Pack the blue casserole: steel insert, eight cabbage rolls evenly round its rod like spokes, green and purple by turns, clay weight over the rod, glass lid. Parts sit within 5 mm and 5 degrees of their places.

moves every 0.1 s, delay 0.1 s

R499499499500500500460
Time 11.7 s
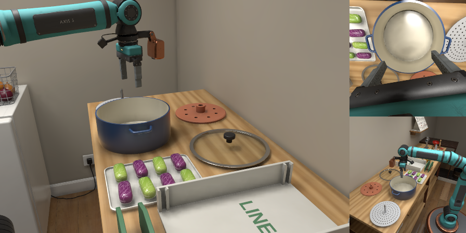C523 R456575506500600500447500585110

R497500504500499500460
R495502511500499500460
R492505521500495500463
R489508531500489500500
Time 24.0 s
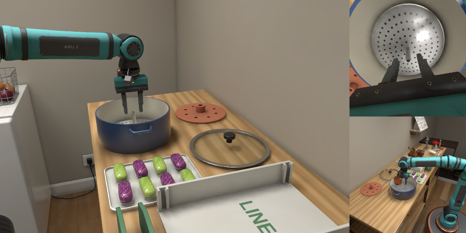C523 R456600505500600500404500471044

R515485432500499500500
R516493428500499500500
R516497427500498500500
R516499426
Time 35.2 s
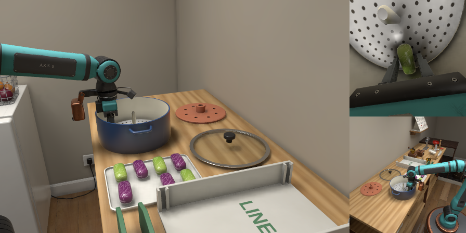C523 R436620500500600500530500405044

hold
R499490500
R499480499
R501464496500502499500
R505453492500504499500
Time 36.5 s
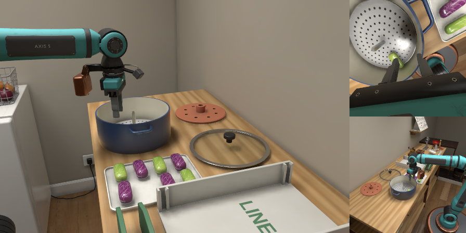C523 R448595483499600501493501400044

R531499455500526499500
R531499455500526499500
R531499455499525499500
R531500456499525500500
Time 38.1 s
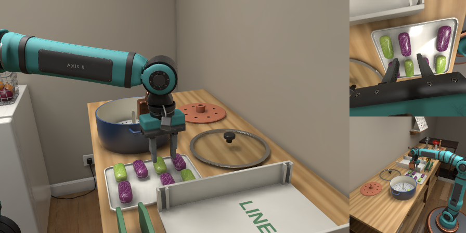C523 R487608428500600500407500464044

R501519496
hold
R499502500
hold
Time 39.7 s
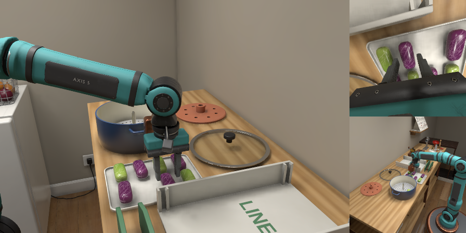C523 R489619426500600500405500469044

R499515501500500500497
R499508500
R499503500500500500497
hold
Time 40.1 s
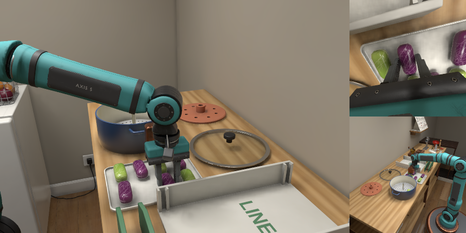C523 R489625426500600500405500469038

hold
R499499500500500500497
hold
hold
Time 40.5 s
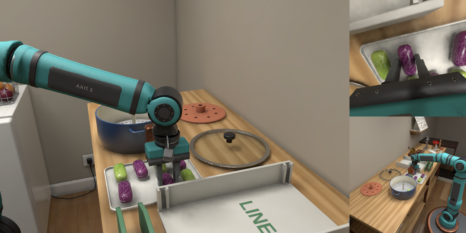C523 R489625426500600500405500469034

hold
R498499500500500500497
R498499500500500500496
R498499501500500500508
R499499501
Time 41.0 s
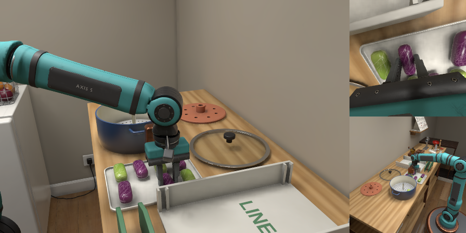C523 R489625426499600500405499469031

R499499501500500500508
hold
R499499500
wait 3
R499491500
R499481501
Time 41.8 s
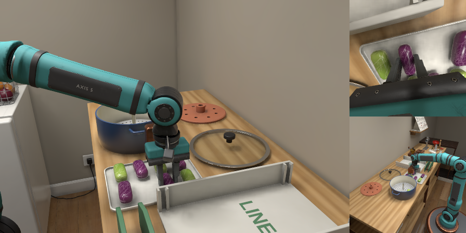C523 R489625426499600500405499469030

R497465503
R494452508500499499500
R489444517500496499500
R483442527500492500500
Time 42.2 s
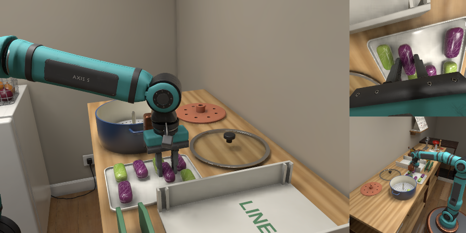C523 R489614427500600500405500469030

R476448539500488500500
R471456548500485500500
R467467555500484500500
R464476558500484500500
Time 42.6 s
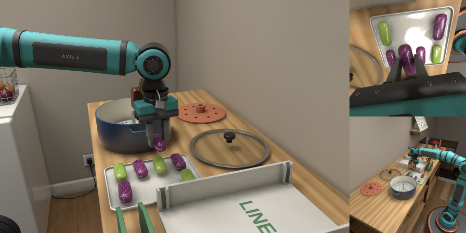C523 R481598440500600499410500456030

R463485561501484501500
R462491562501483501500
R462495563501483500500
R462497563501483500500
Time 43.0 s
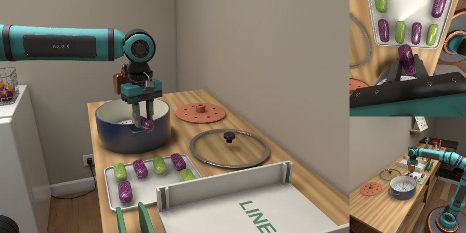C523 R470593460500600499420499440030

R461499563501484500500
R462500563501484501500
R462500563501483501500
R462500563501483501500
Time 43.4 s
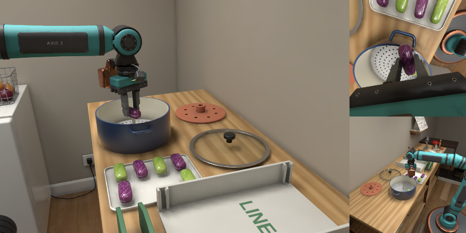C523 R458593480500600499432500427030

R462500563501483500500
R462500562501484500500
R464500559500486500500
R466499554500490501500
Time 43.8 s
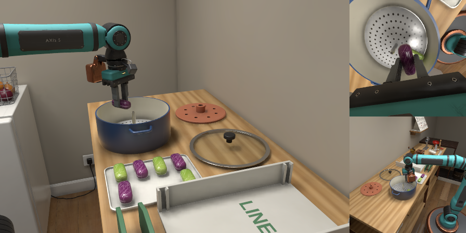C523 R446593501500600499447500415030

R473499544501494501500
R480500533501497501500
R488500520
hold
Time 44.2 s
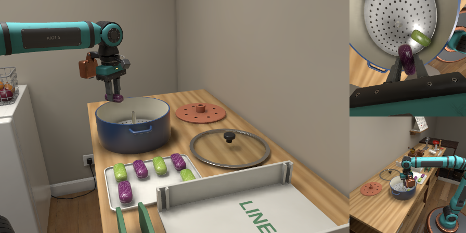C523 R437593515500600500453499411030

hold
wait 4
R500499498
hold
hold
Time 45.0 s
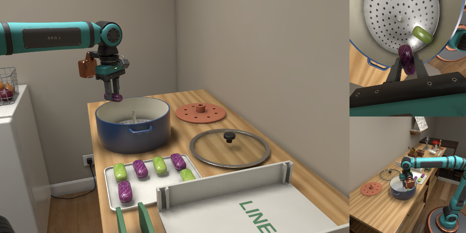C523 R437593517499600500454500411030

hold
R499499499
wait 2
R499506499
R499514499
R499527499
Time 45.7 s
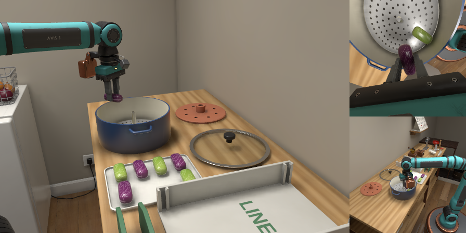C523 R437593516499600500454500411030

R499537500
R499546500
R499550499
R499546499
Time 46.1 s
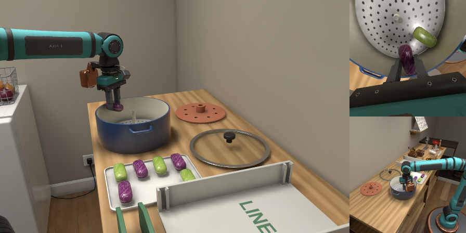C523 R437602516499600500454499411030

R499538499
R500527499
R500518499
R499510499
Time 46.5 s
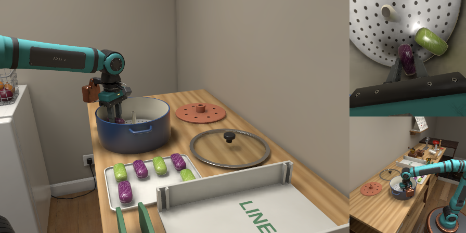C523 R436618516499600500454500411030

hold
hold
hold
R500499500500500499514
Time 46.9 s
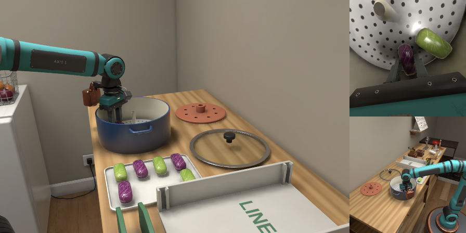C523 R436621516499600500454500411030

hold
hold
R499499499
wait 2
R499491499
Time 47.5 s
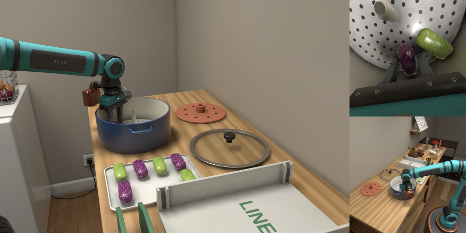C523 R436621516500600500454500411044

R500482499
R500468495
R502458489500501500500
R504452477501506501500
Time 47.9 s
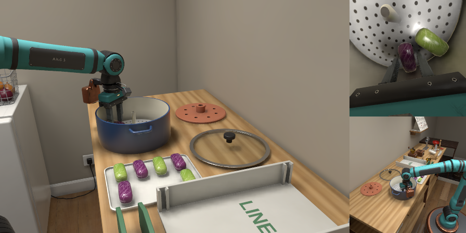C523 R437617516500600500454500411044

R507451465501511501500
R510458452501515502500
R511467443501517502500
R513477438501518501500
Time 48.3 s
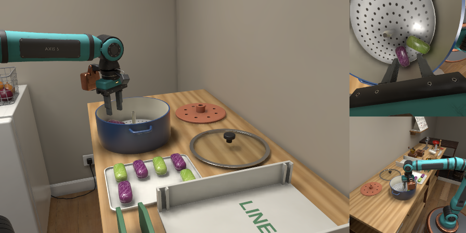C523 R439602507499600501445500416044

R513485435501518501500
R513491434500518501500
R514495433500519501500
R514499433500519501500
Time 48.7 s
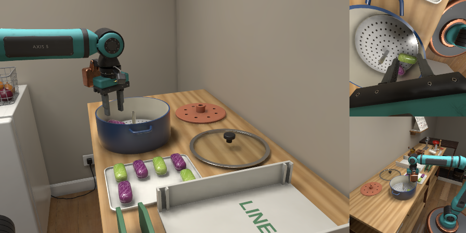C523 R443595486498600503430501429044

R514503432501519501500
R514508433501519501500
R514513434501519501500
R513521437501519501500
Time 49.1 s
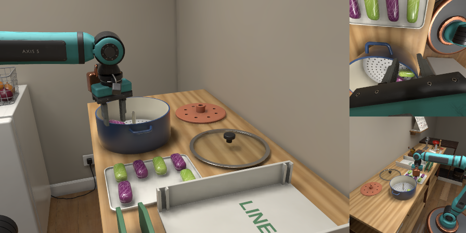C523 R448596464497600506416500446044

R512529442501518501500
R510538452501515500500
R507543464500511500500
R504540478500507500500
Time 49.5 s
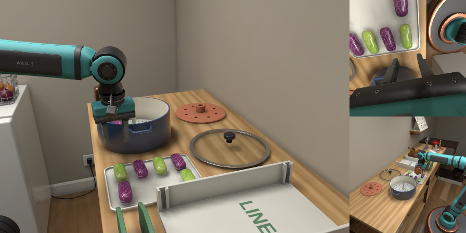C523 R452604445497600508407500464044

R502532489
R500520496
hold
hold
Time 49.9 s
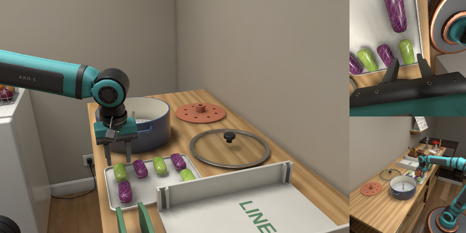C523 R453616440497600509405500470044

hold
hold
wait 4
R499504500
R499510500
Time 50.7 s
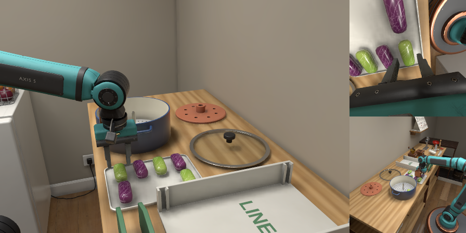C523 R453617439497600509405500470044

R499517500
R500519500500500500497
R499518500500500500496
R499514500
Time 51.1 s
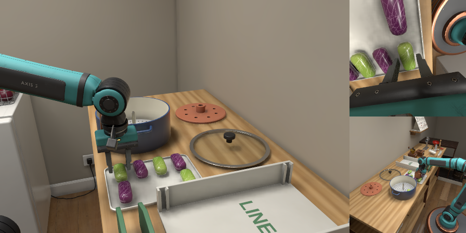C523 R453622440497600509405500470040

R499508500500500500497
R499504500
R499501500500500500497
hold
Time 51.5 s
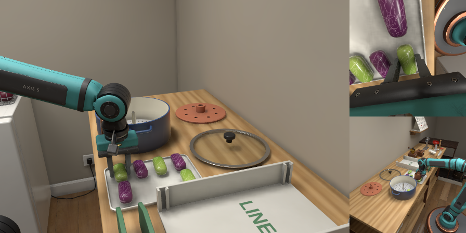C523 R453625440497600509405500470036

hold
R499500500500500499497
hold
hold
hold
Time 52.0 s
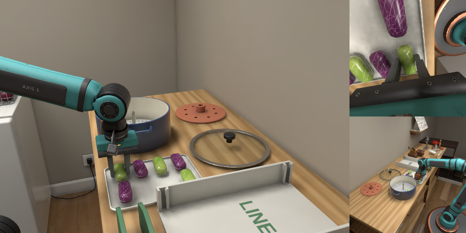C523 R453625440498600509405500470033

R499499500500500500497
R499499500500500500496
R499499500500500500508
hold
R499499500500500500508
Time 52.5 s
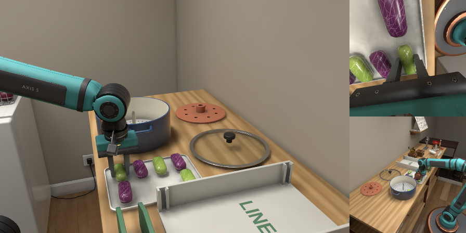C523 R453625440498600508405500470030

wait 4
R499492500
R499482500
R499466502
R499454505
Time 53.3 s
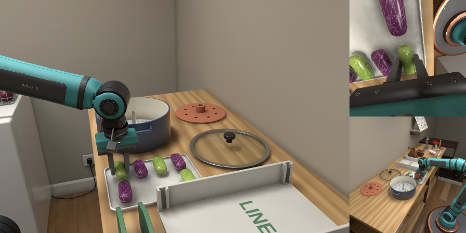C523 R453622440498600508405500470030

R499444514
R498440524
R497444537
R496453548
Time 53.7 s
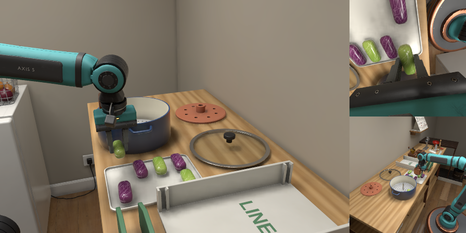C523 R453605445498600508405500470030

R496466558
R496477564
R495487568
R495494570
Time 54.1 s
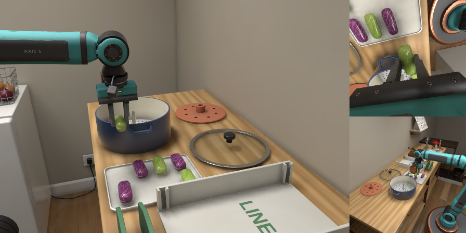C523 R452594463498600508405500470030

R495498571
R495499572
R495500571
R495500571
